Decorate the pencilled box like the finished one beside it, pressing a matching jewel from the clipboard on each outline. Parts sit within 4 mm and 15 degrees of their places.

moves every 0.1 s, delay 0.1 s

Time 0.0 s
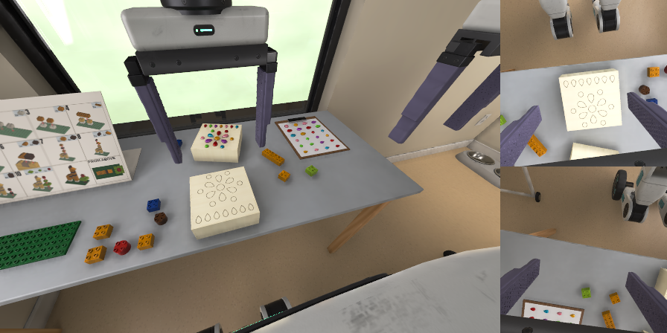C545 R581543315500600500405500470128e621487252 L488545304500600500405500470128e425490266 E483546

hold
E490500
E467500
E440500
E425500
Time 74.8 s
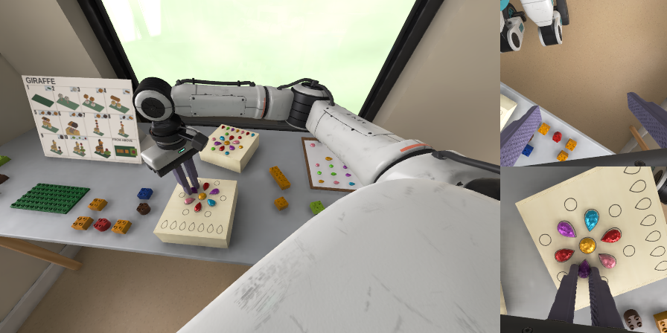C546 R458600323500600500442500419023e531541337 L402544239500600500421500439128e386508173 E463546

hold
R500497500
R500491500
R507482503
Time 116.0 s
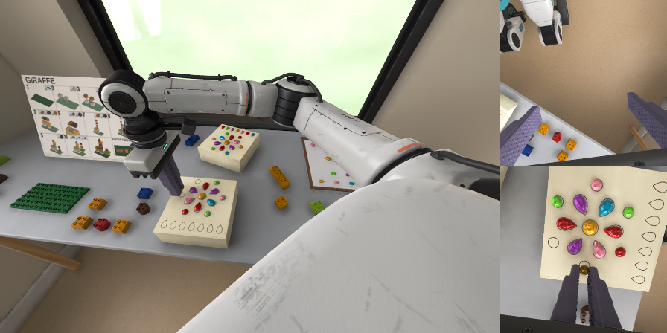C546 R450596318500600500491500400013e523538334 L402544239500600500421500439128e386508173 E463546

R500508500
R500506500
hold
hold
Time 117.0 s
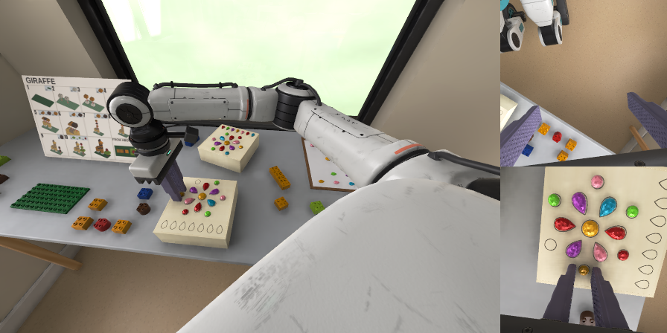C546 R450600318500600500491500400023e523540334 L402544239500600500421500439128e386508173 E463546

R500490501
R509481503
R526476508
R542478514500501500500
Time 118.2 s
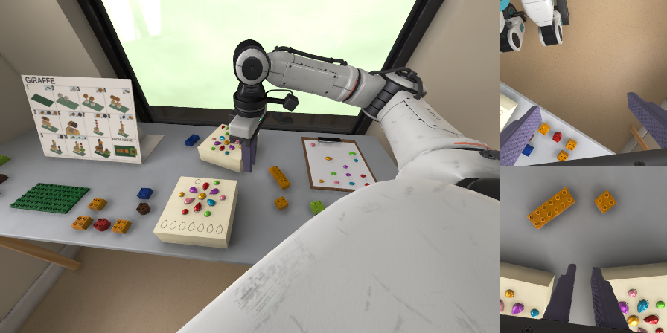C546 R503588336499600500465500406023e574536337 L402544239500600500421500439128e386508173 E463546

R562504520499514499500
R561505521500513499500
R561506521500513499500
R561506520500513499500
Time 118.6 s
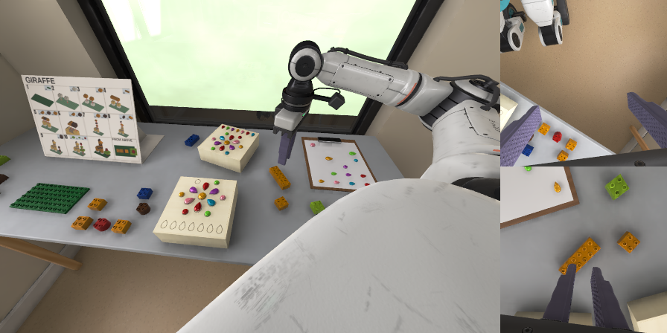C546 R530590345499600500447499415023e598536324 L402544239500600500421500439128e386508173 E463546

R561507520500513500500
R561507521501513500500
R561508521501514499500
R560509520500514499500e517497475
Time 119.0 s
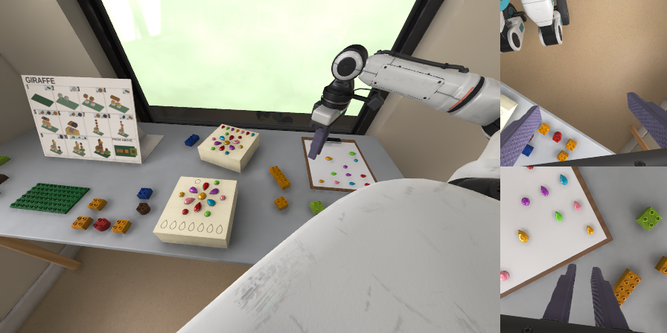C546 R557593355499600500431499428023e614533309 L402544239500600500421500439128e386508173 E463546

R560510520500513499500e513500480
R560511520500513499500
R560513520501513499500
R557515519501513499500
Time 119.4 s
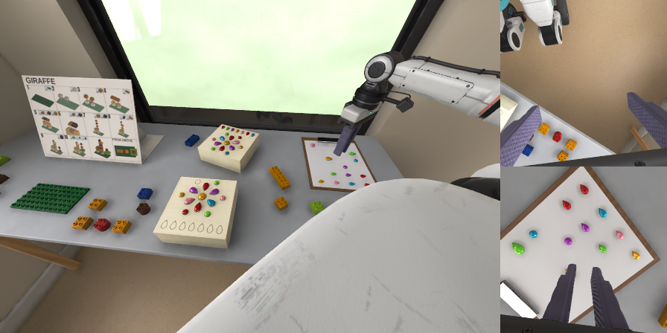C546 R583598364500600499418499443023e620533299 L402544239500600500421500439128e386508173 E463546

R552517518500512500500
R540517514500509500500
R524515508501506499500
R510510504501504499500
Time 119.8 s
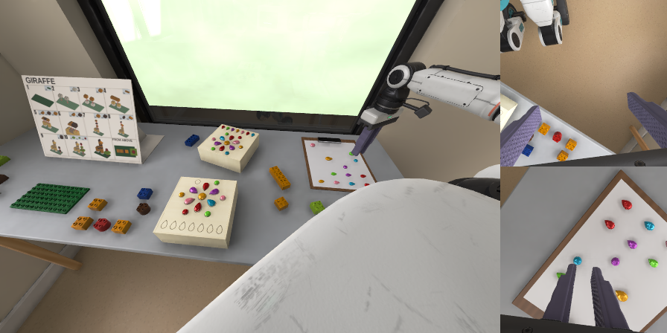C546 R604605370499600499410499457023e621532298 L402544239500600500421500439128e386508173 E463546

R503504502
hold
hold
R499500500
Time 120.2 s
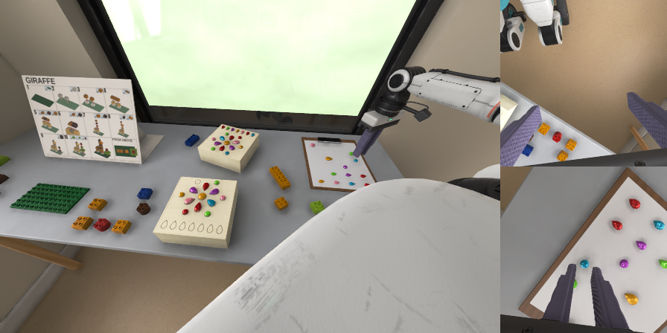C546 R605607371500600500409500459023e621532298 L402544239500600500421500439128e386508173 E463546

hold
hold
R499500500
hold
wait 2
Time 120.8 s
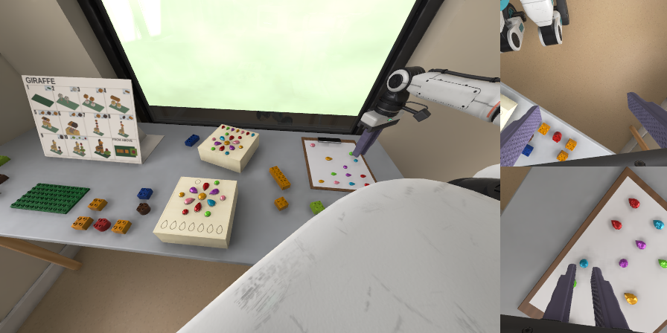C546 R605607371500600500409500459023e621532298 L402544239500600500421500439128e386508173 E463546

R500509500
R500517500
R500518500
R500513500
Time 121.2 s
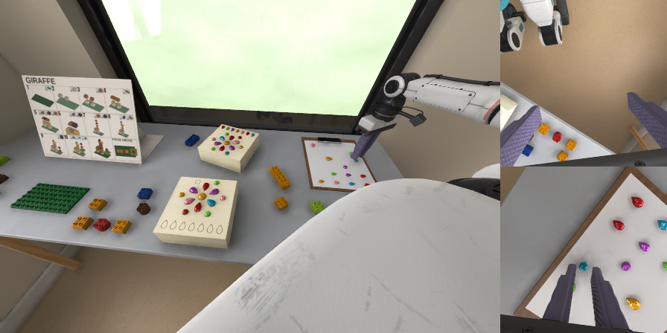C546 R605611371500600500409500459023e621532298 L402544239500600500421500439128e386508173 E463546

R500507500
R500503501
hold
hold
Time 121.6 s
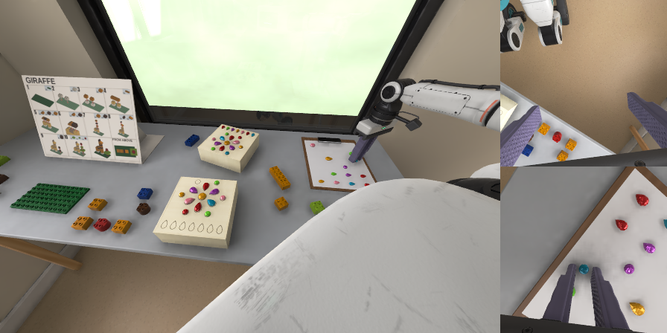C546 R605614371500600500409500459023e620532299 L402544239500600500421500439128e386508173 E463546

R500500499500499500477
hold
hold
hold
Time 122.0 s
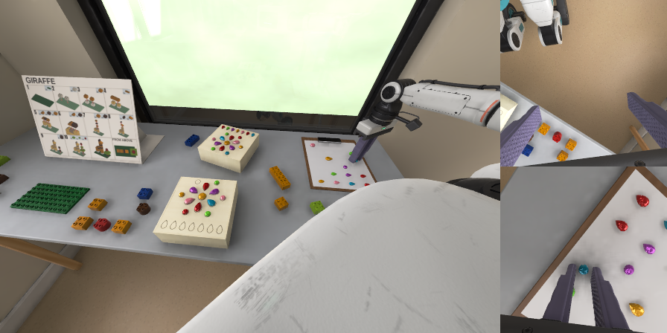C546 R605614371500600500409500458015e620532299 L402544239500600500421500439128e386508173 E463546

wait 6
R501500500
hold
hold
R501492500
R497483500
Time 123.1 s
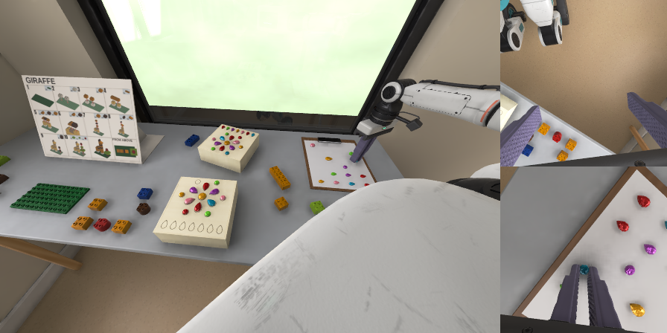C546 R605614371500600500409500458013e620532299 L402544239500600500421500439128e386508173 E463546

R484472496
R469466492e501503499
R455469488
R445475485
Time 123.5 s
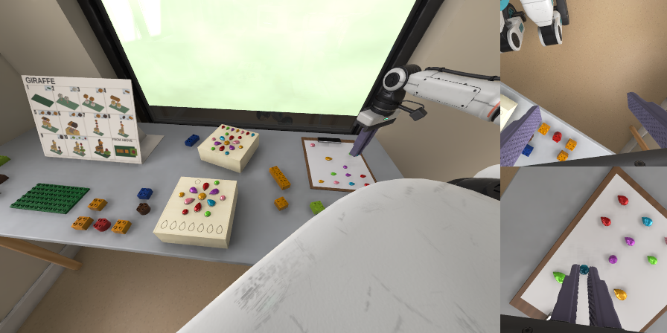C546 R598603369500600500409500458013e621532297 L402544239500600500421500439128e386508173 E463546

R440481484
R438484484
R437487483
R436490483
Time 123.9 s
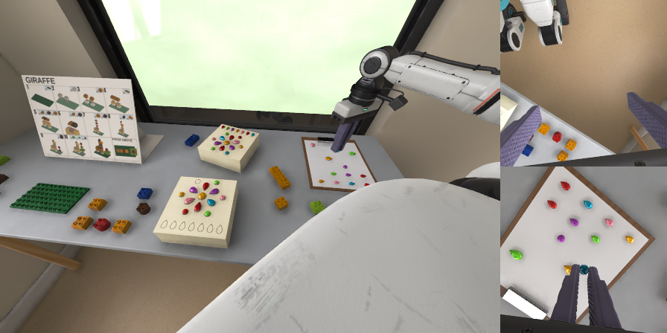C546 R573594362500600501409501458013e618532302 L402544239500600500421500439128e386508173 E463546

R436492483
R437493483
R437493484
R437494484e461502535 Le500500499
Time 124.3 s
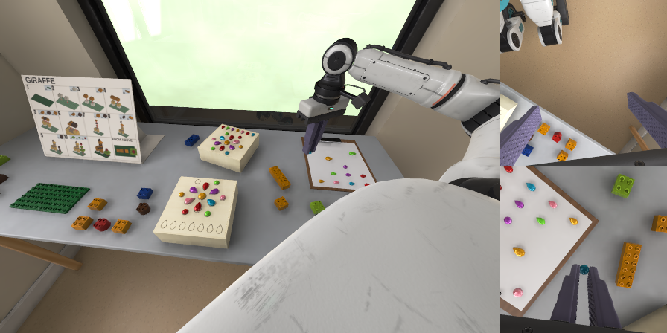C546 R546590355500600500409501458013e608535316 L402544239500600500421500439128e386508173 E463546

R437496483
R437497483
R436498483
R436498484
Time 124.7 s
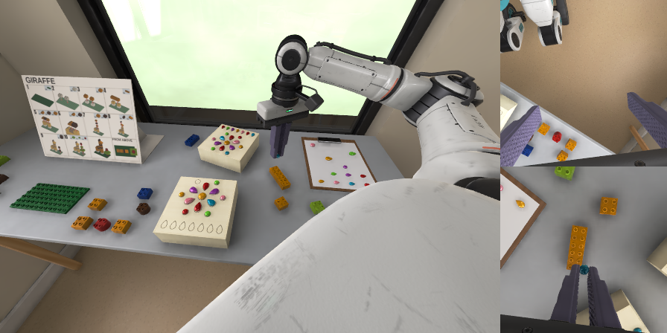C546 R518588347500600500409500458013e589536330 L402544239500600500421500439128e386508173 E463546

R436499484e441498520
R437501483
R437503483
R437505484
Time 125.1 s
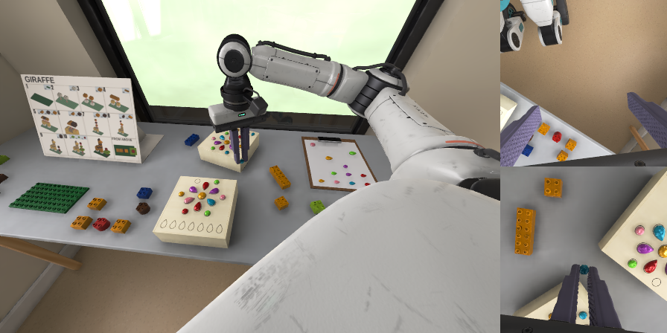C546 R490587340501600500409500458013e563535339 L402543239500600500421500439128e386507173 E463546

R441507484
R448509486
R465511491
R481512496
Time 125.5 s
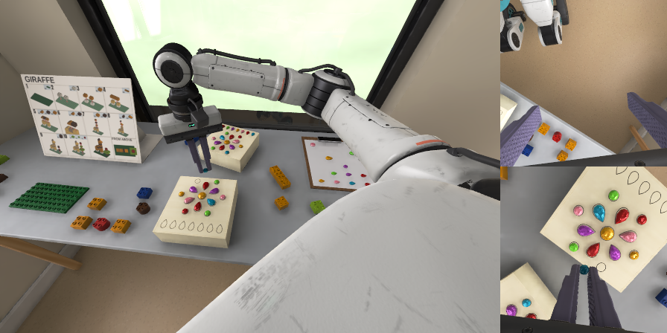C546 R465589333501600500409500458013e538536339 L402543239500600500421500439128e386507173 E463546

R492507498500499501500
R498502500
hold
hold
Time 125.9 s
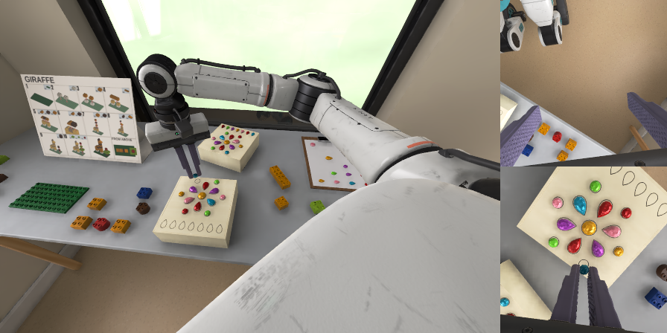C546 R460592331500600500409500458013e533538338 L402543239500600500421500439128e386507173 E463546

R501507500
R501513500e501504500
R500514501e501503500
R500511501
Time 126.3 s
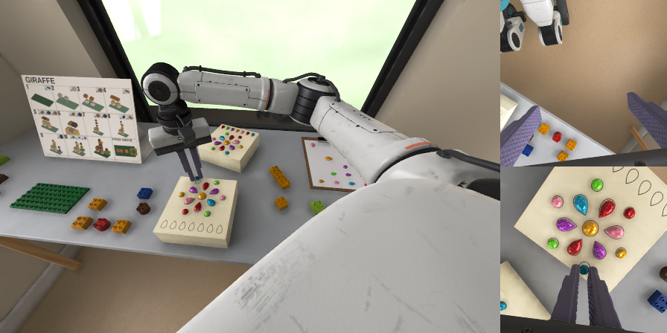C546 R460597331500600500409500458013e534540338 L402544239500600500421500439128e386508173 E463546

R500508500
R500505500
R500503500
hold
hold
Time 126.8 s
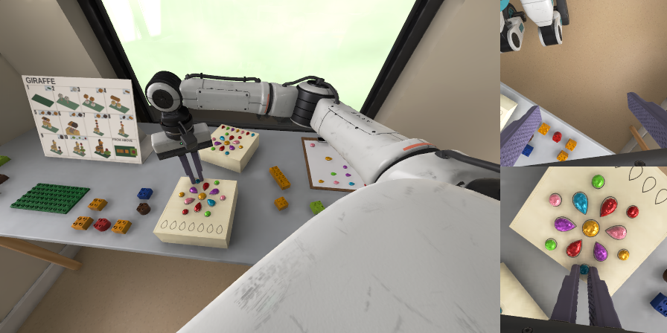C546 R460599332500600500409500458013e534541338 L402544239500600500421500439128e386508173 E463546

R500503500500500500510
R500503500500500500507
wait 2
R501498500
R501491500
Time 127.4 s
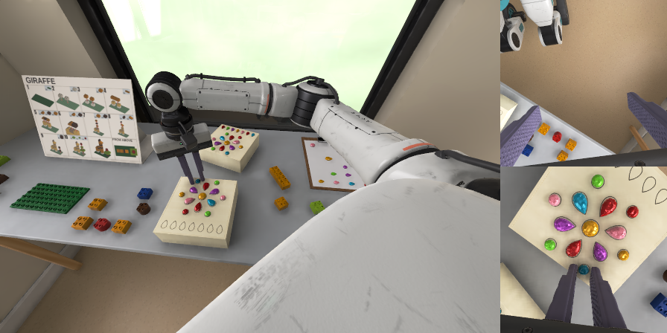C546 R460600332500600500409500458020e534541338 L402544239500600500421500439128e386508173 E463546

R508482501
R523475501
R540476501500501500507
R553484502500502500500
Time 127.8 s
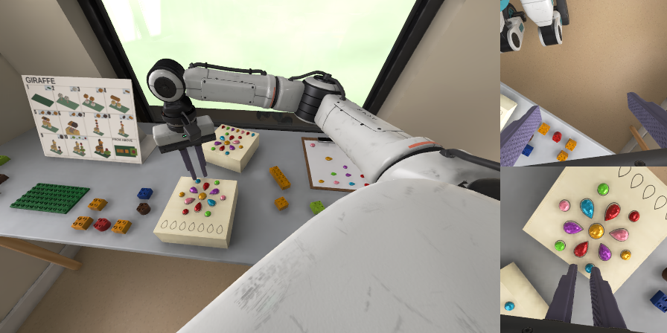C546 R464593332500600500409500458020e539538339 L402544239500600500421500439128e386508173 E463546

R561492503499504499500
R564496503499505499500e561496496
R563499503499506499500
R563501502500507499500
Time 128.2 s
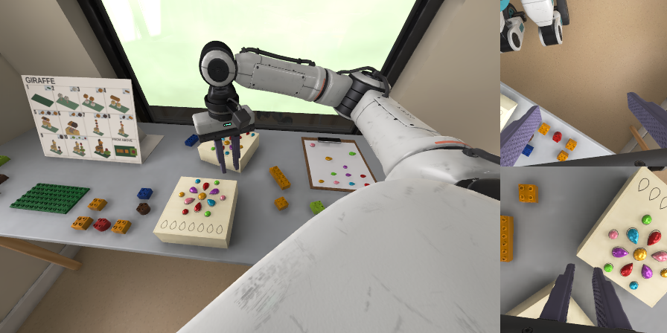C546 R489588333499600500407499463027e563536339 L402544239500600500421500439128e386508173 E463546

R564503502500508499500
R564503503499508499500
R563504503499508499500
R562505503499507499500
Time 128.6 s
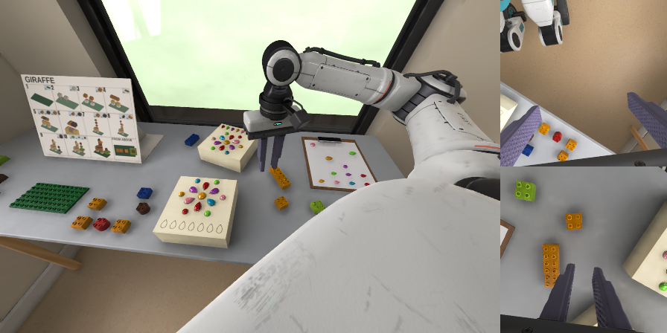C546 R517588335499600501404499473027e591536330 L402543239500600500421500439128e386507173 E463546

R563507503499507499500
R563507503500508499500
R562508503500508499500
R562508503500507499500
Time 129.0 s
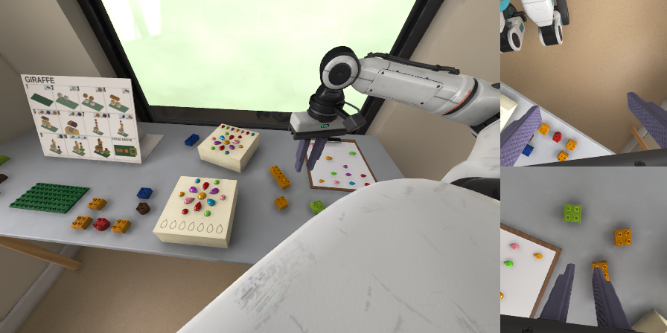C546 R544591336500600500401500484027e614533309 L402543239500600500421500439128e386507173 E463546

R562510503500507500500e526493446
R562511503500508500500e519495450
R562512503500508499500e513494456
R561513503500507499500e509495461
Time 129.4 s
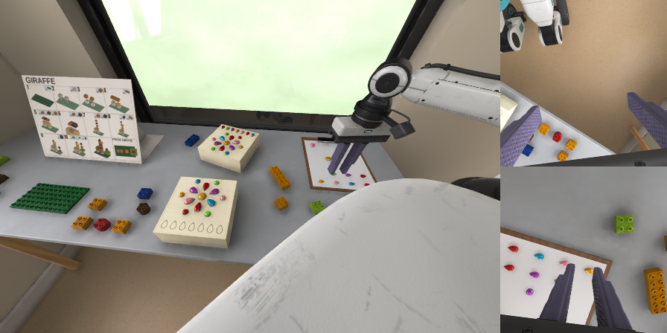C546 R571595338499600500400499496027e626531286 L402544239500600500421500439128e386508173 E463546

R557515503500507499500e506499469
R552518502500507499500
R540517502500505499500
R523515501501503499500
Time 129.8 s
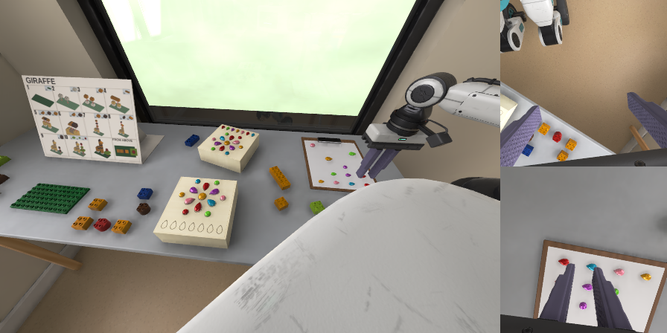C546 R596602339499600500400499506027e629530272 L402544239500600500421500439128e386508173 E463546

R510510501501502499500
hold
hold
R500500500
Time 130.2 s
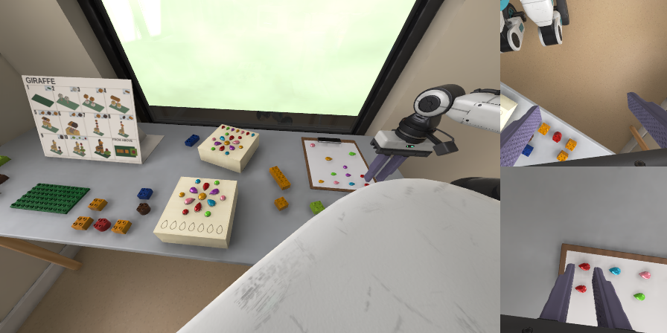C546 R603607339500600500400500510027e629529269 L402544239500600500421500439128e386508173 E463546

hold
R500505500
R499513500
R499517500
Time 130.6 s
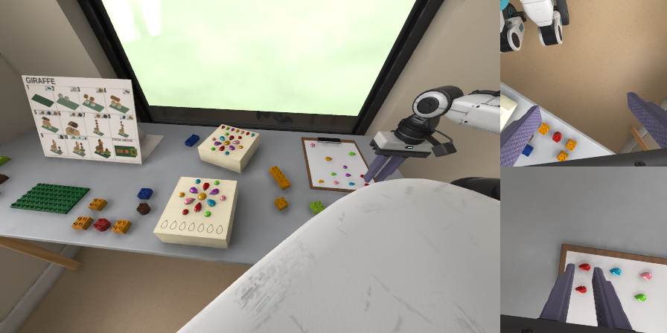C546 R603608339500600500400500510027e629529270 L402544239500600500421500439128e386508173 E463546

R500515500
R500510500
R500505500
R500502500
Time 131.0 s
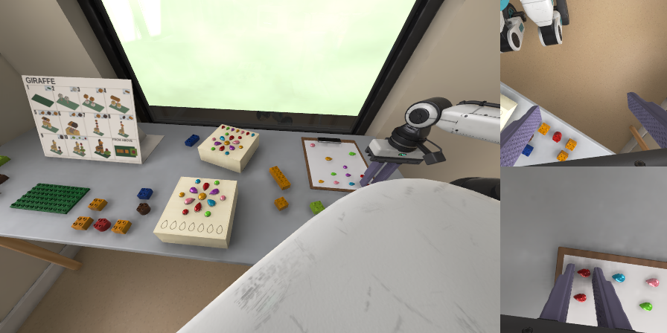C546 R603614339500600500400500510027e629529271 L402544239500600500421500439128e386508173 E463546

hold
hold
R500500500500500500473
hold
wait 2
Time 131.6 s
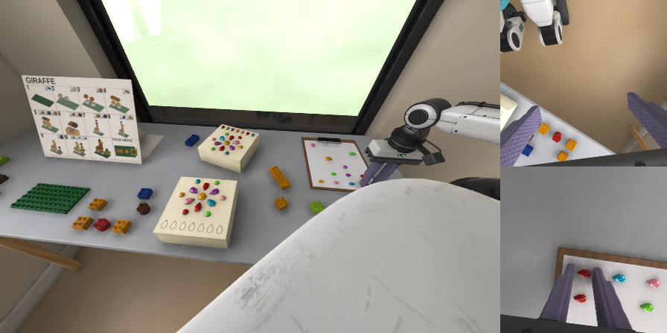C546 R603614339500600500400500510019e629529271 L402544239500600500421500439128e386508173 E463546

hold
hold
R500492500
R497483500500499500500
R486473498500496500500e500501499
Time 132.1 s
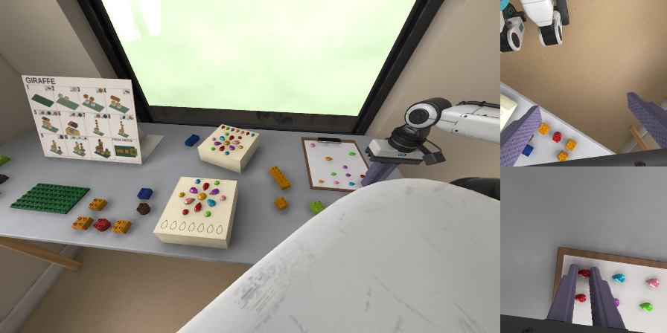C546 R603613339500600500400500510018e629529271 L402544239500600500421500439128e386508173 E463546

R473467496500492500500e499502505
R458468493499487500500e499502512
R447473491499482500500
R442479489500479500500
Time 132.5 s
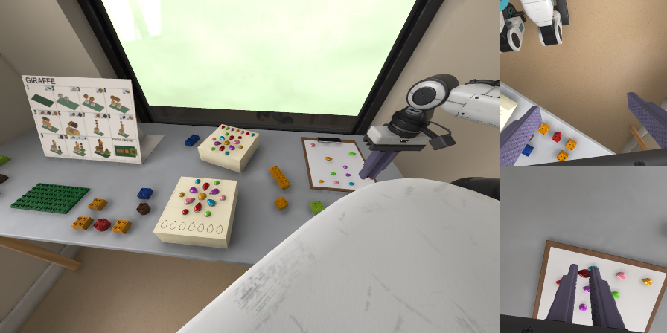C546 R591600337500600500400500498018e629529272 L402544239500600500421500439128e386508173 E463546

R440484486499479501500
R439487485499478501500
R439489484500478501500e484509547
R439491482500478501500
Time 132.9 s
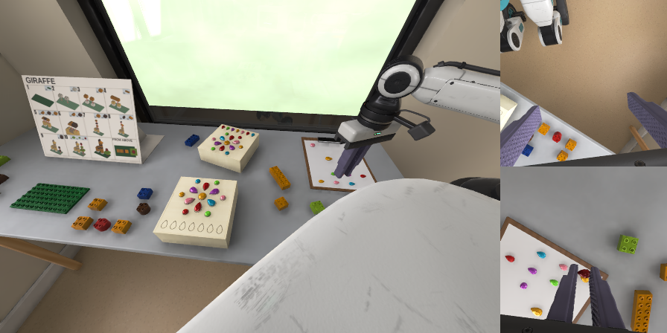C546 R566592332501600500406501466018e625530287 L402544239500600500421500439128e386508173 E463546

R440492481499478501500
R441494479499478500500
R441495477500478500500
R441497476499478501500
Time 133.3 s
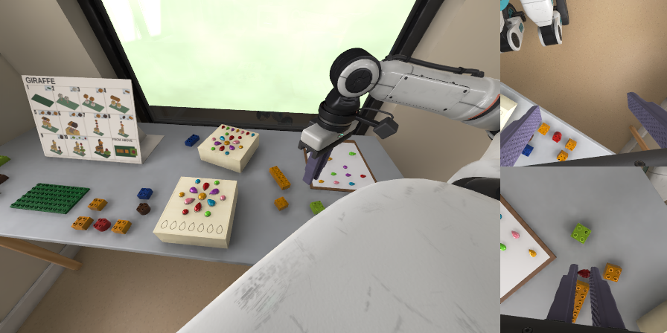C546 R540588323501600500422501437018e612534311 L402544239500600500421500439128e386508173 E463546

R441498474499478501500
R442499473499478501500e430502541
R442500472500478501500e428500533
R443502470500478501500
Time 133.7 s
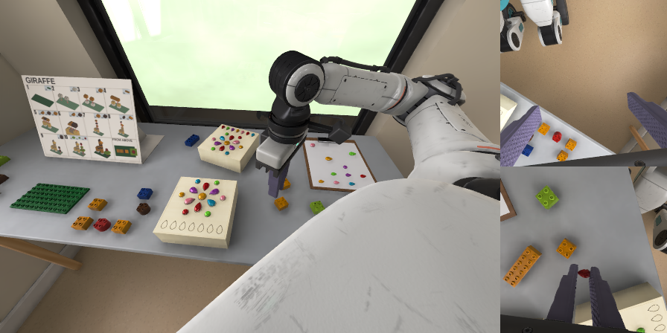C546 R514588312501600500447501415018e584537333 L402544239500600500421500439128e386508173 E463546

R445504469500478501500
R449507470499480501500
R456510473499482501500
R471512482500487501500
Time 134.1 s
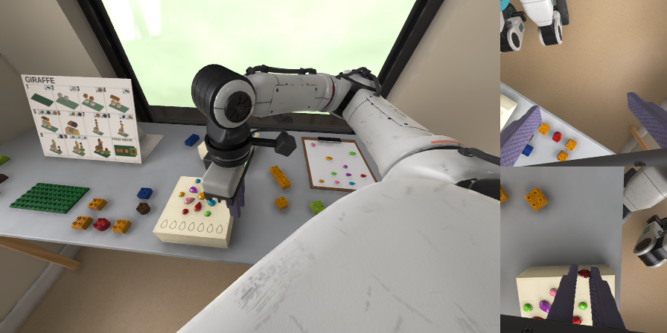C546 R491589298501600500477500403018e551537340 L402543239500600500421500439128e386507173 E463546

R484511490500492501500
R494507496500496501500
hold
hold
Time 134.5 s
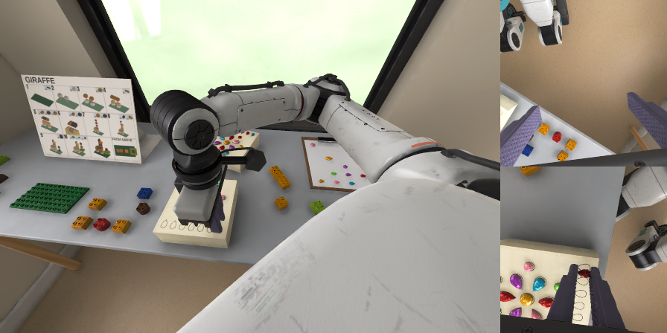C546 R482593293501600500491500400018e539539339 L402543239500600500421500439128e386507173 E463546

hold
R500507501
R500513501
R500514501
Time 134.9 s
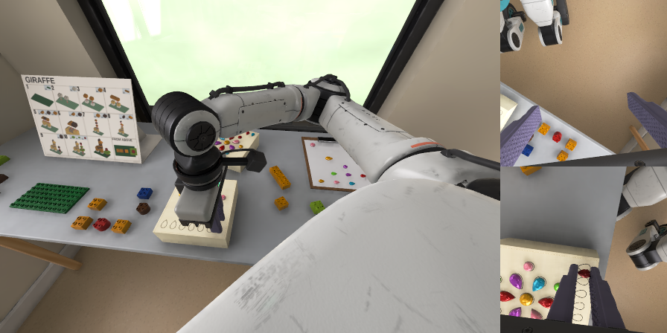C546 R482594293500600500491500400018e540540339 L402543239500600500421500439128e386507173 E463546

R500511500
R500507500
R500505500
R500503500
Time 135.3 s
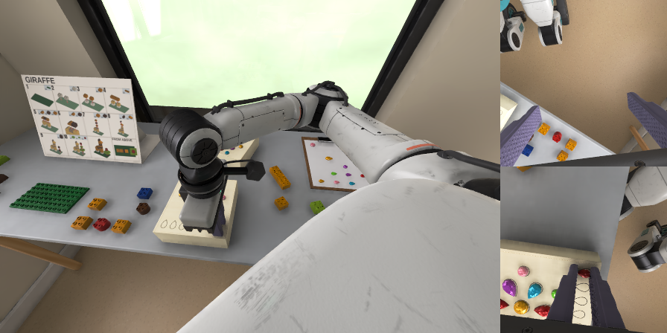C546 R482599293500600500491500400018e541543339 L402543239500600500421500439128e386508173 E463546

hold
hold
R500503500499500500510
R500503500499500500507
R500503500500500500500
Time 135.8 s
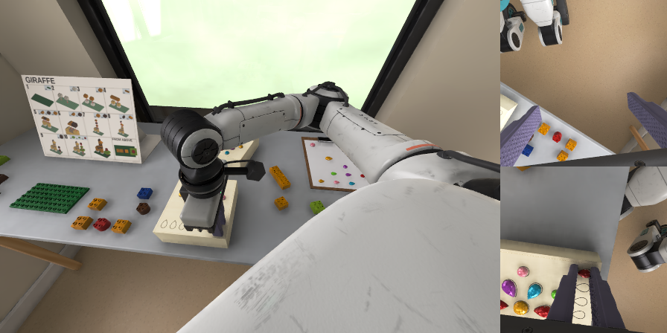C546 R482599293500600500491500400018e541543339 L402544239500600500421500439128e386508173 E463546

hold
hold
hold
R500499501
R500492501
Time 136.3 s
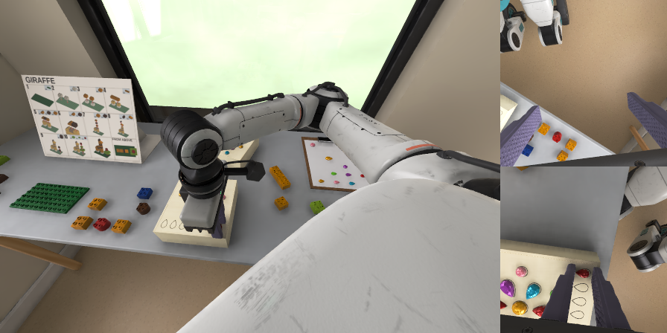C546 R482599293500600500491500400025e541543339 L402544239500600500421500439128e386508173 E463546

R506482504
R518474510
R532476520500502500503
R544484527500507500500e561488500
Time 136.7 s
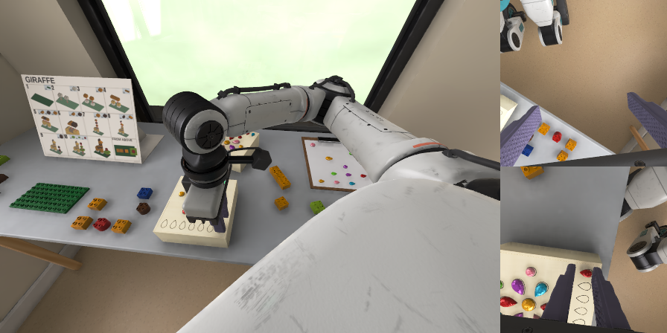C546 R486592295500600500491500400025e545539339 L402543239500600500421500439128e386507173 E463546

R551492531500514500500e572494493
R553497531500520499500e573496485
R553501531500524499500e573497477
R553502532500527499500
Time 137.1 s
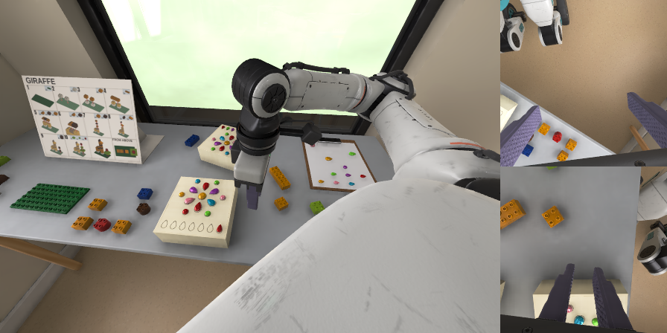C546 R506588308499600500472500404028e574537337 L402544239500600500421500439128e386508173 E463546

R553504532500528499500
R553506532500528499500
R553508532500528499500
R552509532500529500500
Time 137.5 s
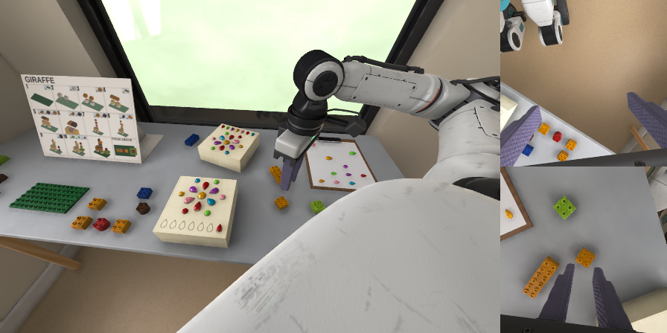C546 R529589322500600500436499423028e603535320 L402543239500600500421500439128e386507173 E463546

R552510532500528499500
R552511532501528499500
R551513531501528499500
R551515531501528499500
